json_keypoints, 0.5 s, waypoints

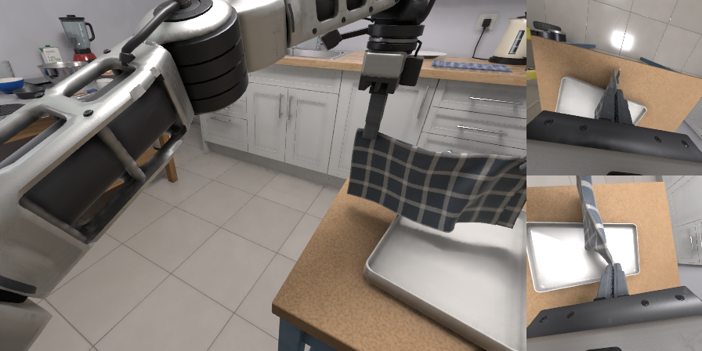R 543 -133 166, 40 25 -88, 91 -10 39, 2. L 561 72 168, 0 0 -100, 100 -5 0, 3. Base. Head 28 31. Camera 120 42 327, 76 40 -52, 47 -88 0
{"right": {"points": [494.1, -162.7, 271.8, 532.4, -131.8, 161.8, 552.9, -134.0, 170.6]}, "left": {"points": [561.2, 71.8, 287.6, 572.7, 71.3, 167.6, 550.0, 72.4, 167.6]}, "base": [0.0, 0.0, 0.000], "head": [0.485, 0.548]}

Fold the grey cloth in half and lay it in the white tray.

{"right": {"points": [502.0, -161.5, 271.7, 539.6, -131.5, 161.0, 562.2, -132.1, 171.3]}, "left": {"points": [553.3, 71.2, 287.3, 566.3, 71.7, 167.3, 540.5, 70.9, 167.3]}}
